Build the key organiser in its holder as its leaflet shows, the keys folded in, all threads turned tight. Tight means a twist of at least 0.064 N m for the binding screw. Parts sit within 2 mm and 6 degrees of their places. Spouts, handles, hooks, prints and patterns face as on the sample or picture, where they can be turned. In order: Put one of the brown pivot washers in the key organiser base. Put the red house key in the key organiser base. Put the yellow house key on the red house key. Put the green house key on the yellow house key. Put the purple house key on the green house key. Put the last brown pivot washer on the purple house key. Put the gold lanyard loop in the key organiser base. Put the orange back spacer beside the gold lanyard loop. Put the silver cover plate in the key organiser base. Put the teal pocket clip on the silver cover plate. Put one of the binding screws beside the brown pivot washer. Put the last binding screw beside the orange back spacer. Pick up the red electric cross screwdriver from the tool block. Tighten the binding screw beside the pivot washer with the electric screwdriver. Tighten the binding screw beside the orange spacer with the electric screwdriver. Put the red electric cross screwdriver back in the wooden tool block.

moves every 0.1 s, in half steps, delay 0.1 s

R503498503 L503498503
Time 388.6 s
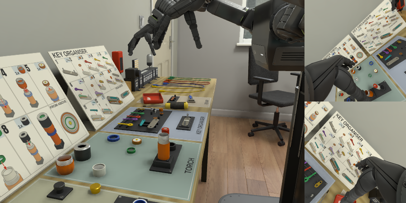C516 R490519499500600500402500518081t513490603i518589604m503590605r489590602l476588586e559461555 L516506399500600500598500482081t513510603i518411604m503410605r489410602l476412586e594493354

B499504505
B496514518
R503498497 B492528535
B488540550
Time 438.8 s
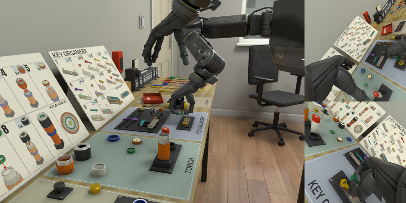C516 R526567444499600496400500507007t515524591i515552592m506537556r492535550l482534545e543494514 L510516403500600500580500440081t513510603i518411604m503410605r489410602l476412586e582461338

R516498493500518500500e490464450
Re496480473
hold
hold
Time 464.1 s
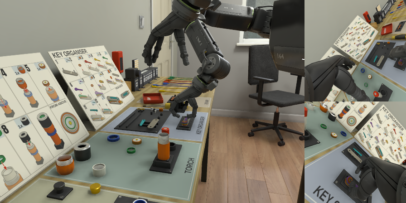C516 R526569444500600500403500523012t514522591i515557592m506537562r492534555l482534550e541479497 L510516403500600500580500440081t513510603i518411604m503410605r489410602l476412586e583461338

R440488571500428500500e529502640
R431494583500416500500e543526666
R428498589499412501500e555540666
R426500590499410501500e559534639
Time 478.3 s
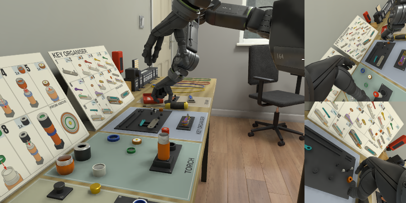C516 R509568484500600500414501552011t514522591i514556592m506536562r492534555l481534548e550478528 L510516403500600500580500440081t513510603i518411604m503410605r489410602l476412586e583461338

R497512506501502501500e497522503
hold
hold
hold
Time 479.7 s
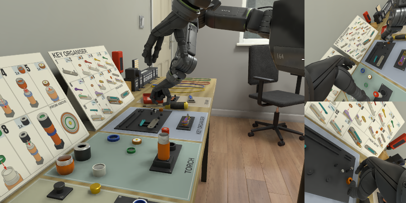C516 R508571484500600500415500552011t514522591i514556592m506536562r492534555l481534548e550481528 L510516403500600500580500440081t513510603i518411604m503410605r489410602l476412586e583461338

R503516500
R503512500
R503508500
hold
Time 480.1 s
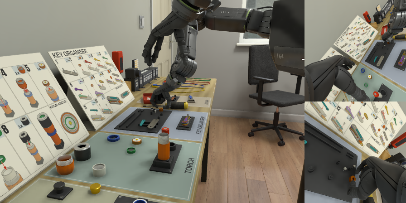C516 R508574484500600500415500552011t514522591i514556592m506536562r492534555l481534548e549483528 L510516403500600500580500440081t513510603i518411604m503410605r489410602l476412586e583461338

hold
hold
hold
Rt500505500i501494500l501498502
hold
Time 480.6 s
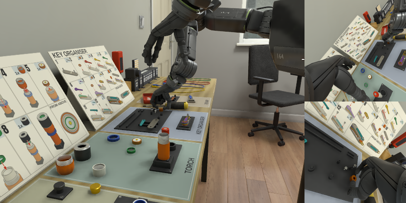C516 R508574484500600500415500552011t514522591i514556592m506536562r492534555l481534548e549483528 L510516403500600500580500440081t513510603i518411604m503410605r489410602l476412586e583461338

Ri501494500l501499501
Ri500494500
Rt500498499i500498499
Rt501501498i501497497m500500499r500500499l500500499
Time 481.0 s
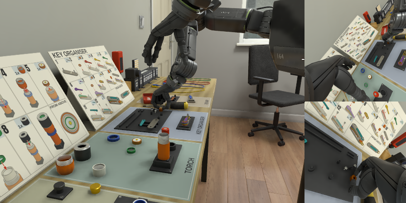C516 R509574484500600500415500552005t514526591i515550593m506536562r492534555l482533550e549483528 L510516403500600500580500440081t513510603i518411604m503410605r489410602l476412586e583461338

Rm500500497r500500498l500500498
Rt500504499i500497499
Rm500500497r500500498l500500498
Rm500500497r500500498l500500498
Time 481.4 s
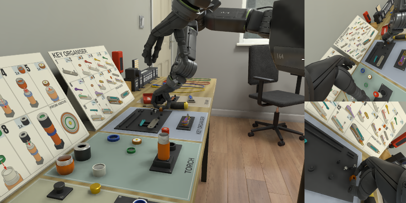C516 R508574484500600500415500552005t515526590i515549592m506536559r492534553l482533548e549483528 L510516403500600500580500440081t513510603i518411604m503410605r489410602l476412586e583461338

Rr500500498
Rr500500498l501501498
R501498501
R501492501
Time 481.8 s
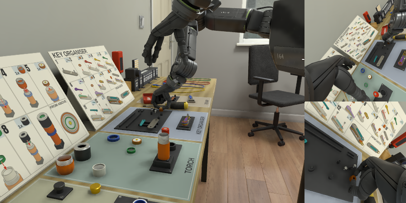C516 R509574484500600500415500552005t514526591i515549592m506536557r492534551l482534546e549483528 L510516403500600500580500440081t513510603i518411604m503410605r489410602l476412586e583461338

R501482501m500501499r500501499l500501499
R501464499
R506450494
R524448476500494500500e506466500
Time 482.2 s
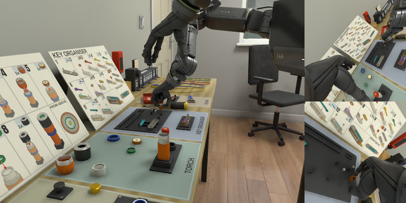C516 R509570484500600500415500552005t514526591i515549592m506537556r492535550l482535545e550481529 L510516403500600500580500440081t513510603i518411604m503410605r489410602l476412586e583461338

R544454453500486500500e499466484
R564472431500478500500
R575486420500476500500
R579496415500474500500
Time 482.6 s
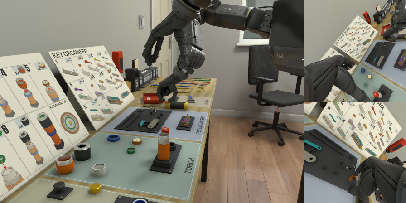C516 R515564477500600500411500545005t514526591i515549592m506537556r492535550l482535545e550477527 L510516403500600500580500440081t513510603i518411604m503410605r489410602l476412586e583461338

R578500417500476500500e473492433
R568502427499478499500e478480426
R555500442499482499500e483478432
R540500460499488499500e490484448
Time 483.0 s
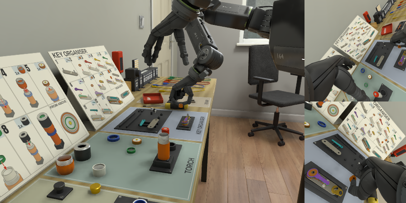C516 R528565463500600500405500532005t514526591i515549592m506537556r492535550l482535545e545475515 L510516403500600500580500440081t513510603i518411604m503410605r489410602l476412586e583461338

R527500473500492500500e492486466
R516500487e496492476
R508500494
hold
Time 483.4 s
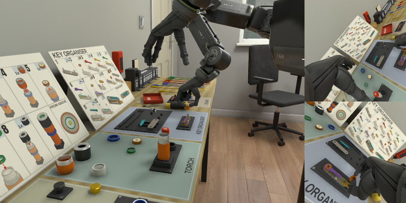C516 R531565459499600500404500529005t514526591i515549592m506537556r492535550l482535545e545473510 L510516403500600500580500440081t513510603i518411604m503410605r489410602l476412586e583461338

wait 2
R503506497
R503514492
R503518492
R501516496
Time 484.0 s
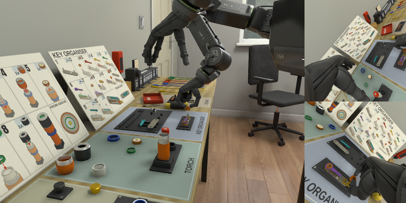C516 R532565459500600500404500529005t514526591i515549592m506537556r492535550l482535545e544474509 L510516403500600500580500440081t513510603i518411604m503410605r489410602l476412586e583461338

R500512500
R501510501
R501508501
R500508503
